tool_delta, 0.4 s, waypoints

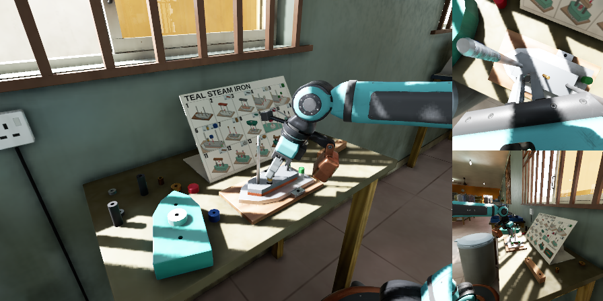R 107 362 588, -38 91 15, 35 -1 94, 14. Camera 448, -2 44 90, 100 5 0

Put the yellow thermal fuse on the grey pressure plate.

R493501515500500500496
